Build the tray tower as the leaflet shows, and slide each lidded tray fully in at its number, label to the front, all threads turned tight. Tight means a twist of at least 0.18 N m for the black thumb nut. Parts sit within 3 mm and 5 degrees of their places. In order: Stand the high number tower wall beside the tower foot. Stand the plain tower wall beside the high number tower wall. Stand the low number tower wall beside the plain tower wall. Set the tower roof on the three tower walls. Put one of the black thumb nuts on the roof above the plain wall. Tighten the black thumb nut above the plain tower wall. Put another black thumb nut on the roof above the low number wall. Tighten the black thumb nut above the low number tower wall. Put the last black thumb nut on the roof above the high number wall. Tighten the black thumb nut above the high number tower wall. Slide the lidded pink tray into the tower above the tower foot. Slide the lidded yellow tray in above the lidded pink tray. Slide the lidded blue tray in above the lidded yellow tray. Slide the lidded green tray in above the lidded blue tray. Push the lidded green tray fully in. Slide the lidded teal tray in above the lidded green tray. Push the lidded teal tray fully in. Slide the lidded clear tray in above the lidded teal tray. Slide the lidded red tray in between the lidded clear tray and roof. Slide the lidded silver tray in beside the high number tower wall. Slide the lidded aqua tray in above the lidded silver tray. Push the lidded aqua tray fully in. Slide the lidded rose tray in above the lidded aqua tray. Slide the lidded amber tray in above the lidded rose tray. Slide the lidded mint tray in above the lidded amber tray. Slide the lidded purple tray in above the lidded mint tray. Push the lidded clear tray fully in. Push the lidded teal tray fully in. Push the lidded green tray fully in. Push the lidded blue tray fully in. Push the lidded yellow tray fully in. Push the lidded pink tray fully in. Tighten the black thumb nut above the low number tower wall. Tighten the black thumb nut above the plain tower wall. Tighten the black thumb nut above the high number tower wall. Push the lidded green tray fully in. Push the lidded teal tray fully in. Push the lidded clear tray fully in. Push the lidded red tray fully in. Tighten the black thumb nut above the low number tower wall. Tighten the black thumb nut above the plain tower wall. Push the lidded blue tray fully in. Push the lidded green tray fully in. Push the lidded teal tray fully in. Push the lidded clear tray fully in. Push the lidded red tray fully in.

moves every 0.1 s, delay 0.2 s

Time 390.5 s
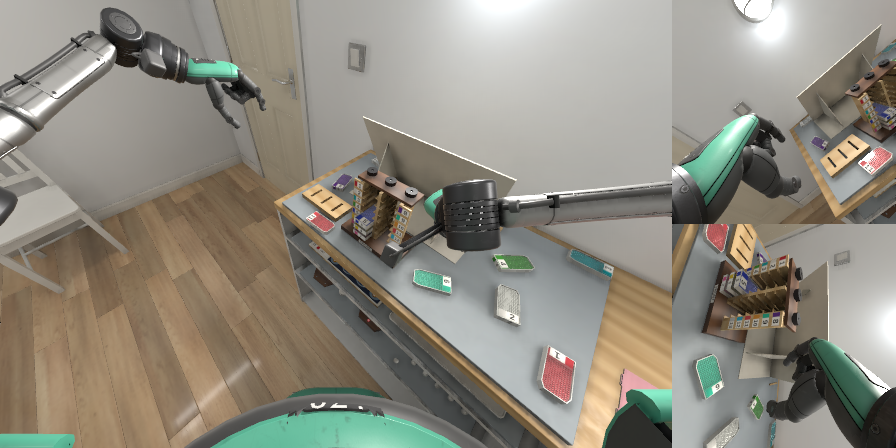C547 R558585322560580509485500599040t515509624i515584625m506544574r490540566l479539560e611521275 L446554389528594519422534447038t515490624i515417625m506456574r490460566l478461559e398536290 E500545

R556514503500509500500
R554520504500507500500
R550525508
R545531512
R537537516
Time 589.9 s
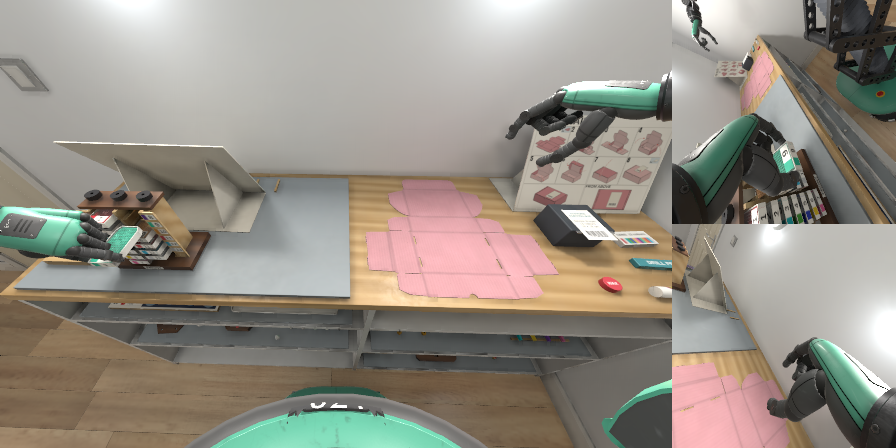C548 R584553344478594526440466572035t515512624i515581625m507544574r490540566l479539560e625519233 L384592312497596529400497500027t515483624i515425625m507455563r490458556l478458551e371527222 E500545

hold
hold
L500500503
L500500506499501500500
L501500509
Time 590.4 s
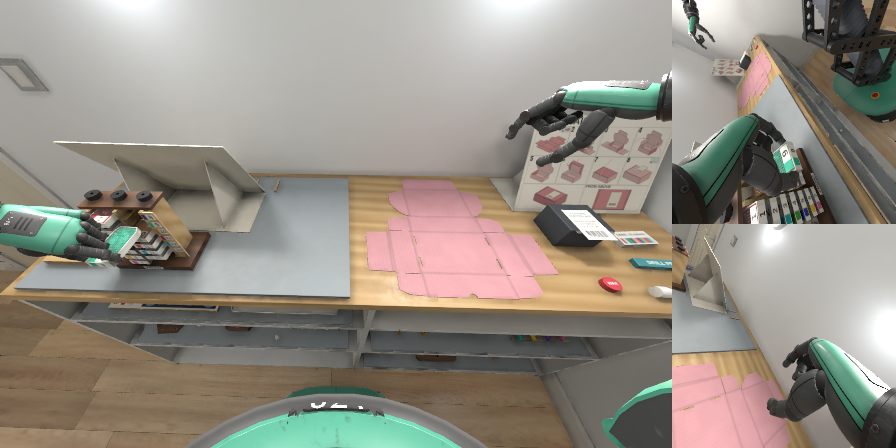C548 R584553344478594526440466572035t515512624i515581625m507544574r490540566l479539560e625519233 L384592313497596527400496500027t515483624i515425625m507455563r490458556l478458551e370528223 E500545

L501500511
L501499511
L500499510
L500499508
L500500506
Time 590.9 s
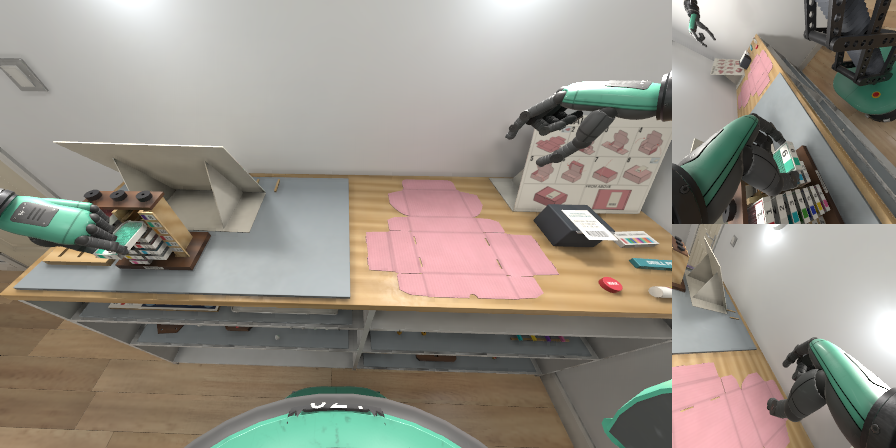C548 R584553344478594526440466572035t515512624i515581625m507544574r490540566l479539560e625519233 L384592318497596526400497501027t515483624i515425625m507455563r490458556l478458551e370530228 E500545

hold
hold
L500499500
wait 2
L500500504
L501500508
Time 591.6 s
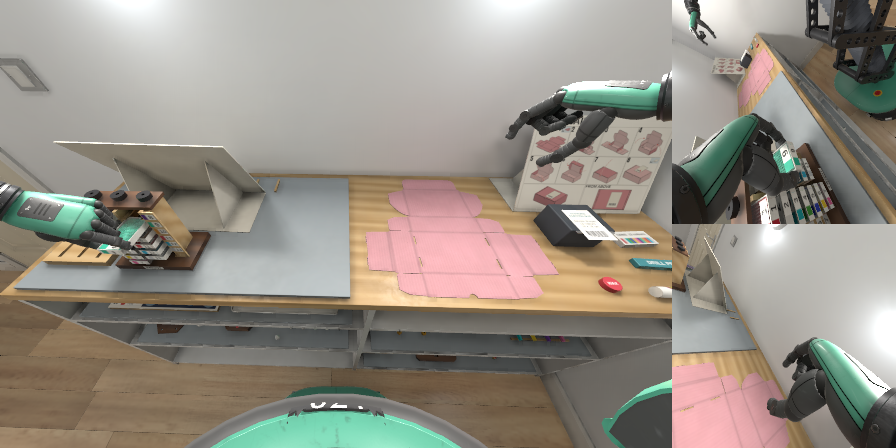C548 R584553344478594526440466572035t515512624i515581625m507544574r490540566l479539560e625519233 L384592320497596527400497501027t515483624i515425625m507455563r490458556l478458551e370531230 E500545

L501500513
L500501516
L501501514
L500500510t501484497i501516497r500499500
L500500505t500495499i500505499r500499500
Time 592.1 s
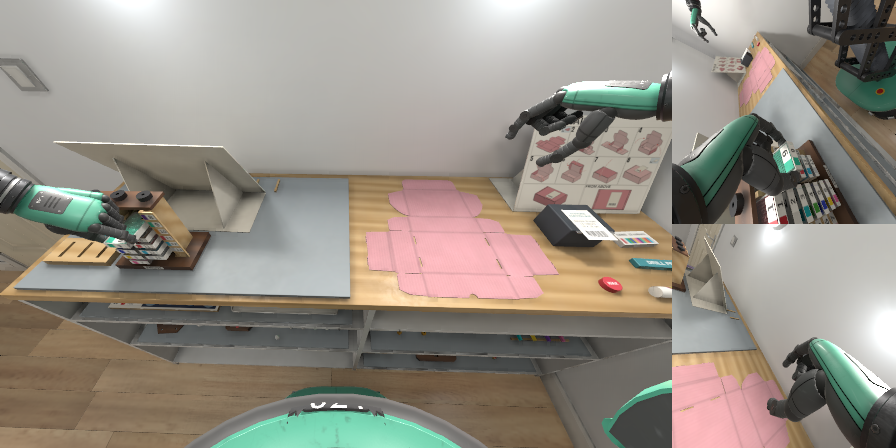C548 R584553344478594526440466572035t515512624i515581625m507544574r490540566l479539560e625519233 L384592325497596526400497501027t516483624i515425625m507455563r490458556l478458551e370533235 E500545

Lt500501500i500499500r500501500
Lt500501500i501499500r500501500
L500499499t500502500i501498500
Lt500502500i500498500
Lt500505500i500494500m500500502r500500501l500501501
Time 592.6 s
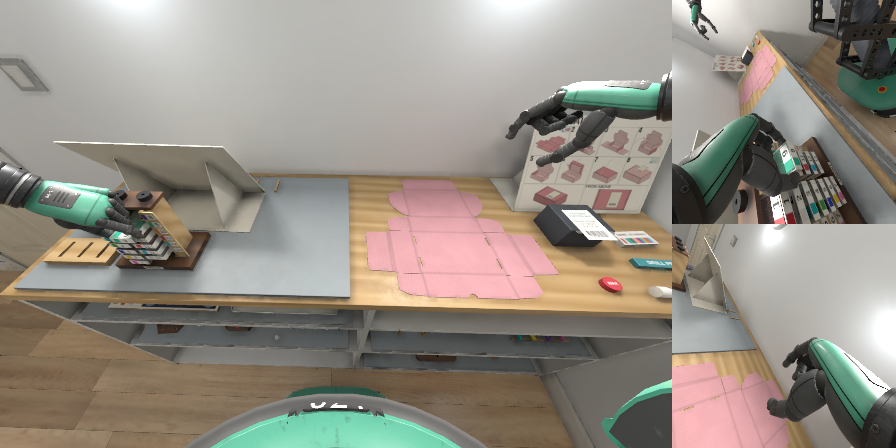C548 R584553344478594526440466572035t515512624i515581625m507544574r490540566l479539560e625519233 L384592327497596527400497501030t516485624i515424625m507455563r490458556l478458551e370534238 E500545

Lm500501506r500501504l501503503
Lm500500506r500501507l500501504
Lm500500506r500501506l501502504
Lm500500505l501501505
Lm500501504r500501503
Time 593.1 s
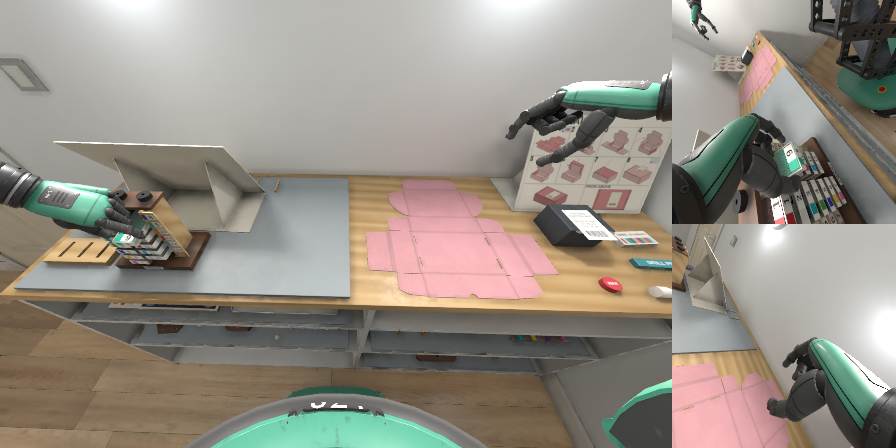C548 R584553344478594526440466572035t515512624i515581625m507544574r490540566l479539560e625519233 L384592327497596527400497501038t516489624i515418625m507456568r490459560l478460553e370534237 E500545

Lt499500500m500501503r500500502l500499503
Lr500500502l500500502
L500500499r500500502
L500501495
L500503490
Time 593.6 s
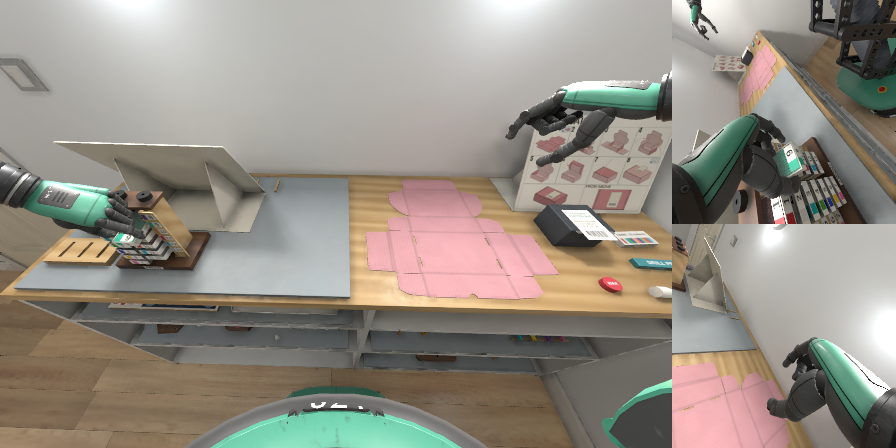C548 R584553344478594526440466572035t515512624i515581625m507544574r490540566l479539560e625519233 L384592327497596527400497501038t515490624i516417625m506457574r490460565l479461559e370534237 E500545

L501504486501500499500
L503505483502500499500
L509505487506501498500
L514505494510501498500
L512503503509501498500
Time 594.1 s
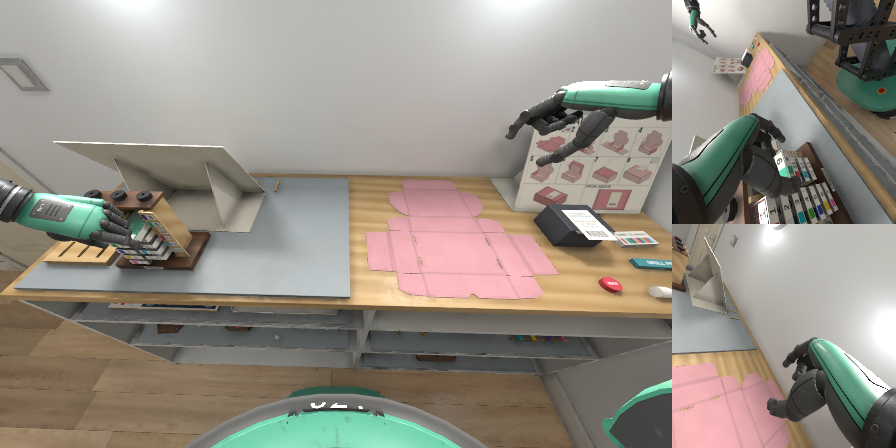C548 R584553344478594526440466572035t515512624i515581625m507544574r490540566l479539560e625519233 L385594321498596529400497501038t515490624i516417625m506457574r490460566l479461560e370532232 E500545

L507501509505501498500
L503498513
L501497515501500500500
L501496514
L500497511
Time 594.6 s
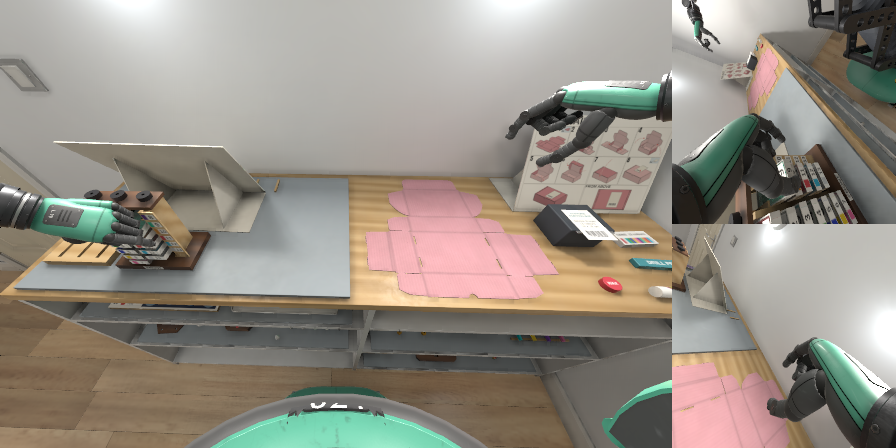C548 R584553344478594526440466572035t515512624i515581625m507544574r490540566l479539560e625519233 L390595325501592539400500503038t515490624i516417625m506457574r490460566l479461560e370531229 E500545

L500498506
hold
L500500500
L500500498
L500500495
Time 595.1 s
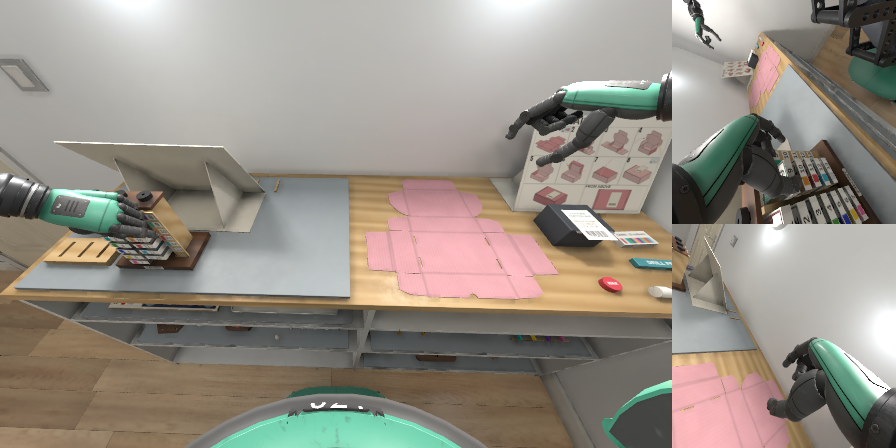C548 R584553344478594526440466572035t515512624i515581625m507544574r490540566l479539560e625519233 L390594329501592540400500502038t517490624i516417625m506457574r490460566l479461560e370533233 E500545

L500499492t498500500
L500496486t499500500
L500493481t501500500
L499492481t501500500
L499493485
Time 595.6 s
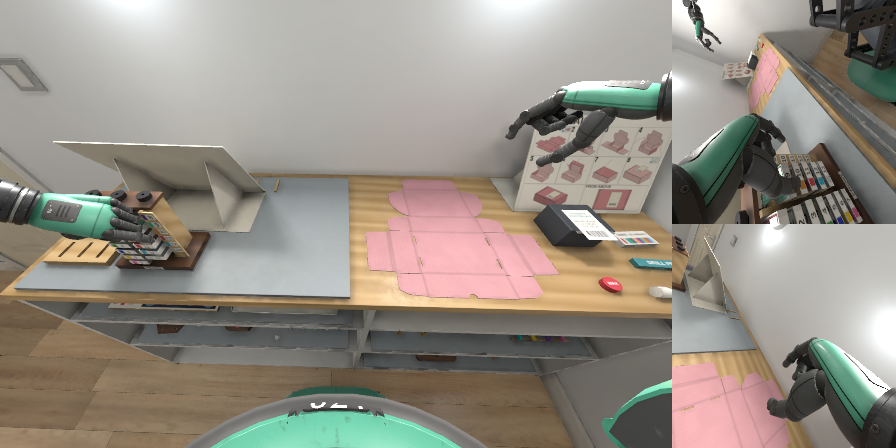C548 R584553344478594526440466572035t515512624i515581625m507544574r490540566l479539560e625519233 L390593324500592540400500502038t514490624i516417625m506457574r490460566l479461560e370531229 E500545

L500496492
hold
L499500500
hold
L500500499t500501500i500499500
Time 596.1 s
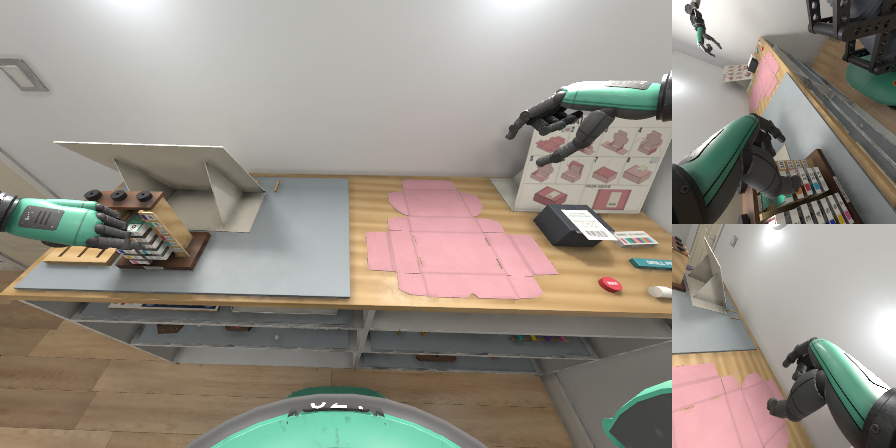C548 R584553344478594526440466572035t515512624i515581625m507544574r490540566l479539560e625519233 L390590319501592540400500502038t515490624i516417625m506457574r490460566l479461560e370528223 E500545

L500499493
L500500485i500498500e502498487
L499502477t500501500
L499503473
L499504477
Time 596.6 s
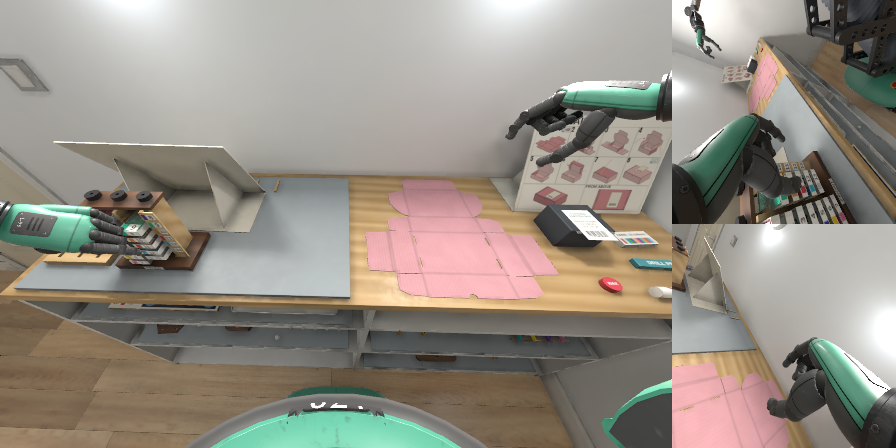C548 R584553344478594526440466572035t515512624i515581625m507544574r490540566l479539560e625519233 L390591314501592540400500502039t515490624i515416625m506457574r490460566l479461560e371527220 E500545

L499504484
L500502492
hold
hold
hold
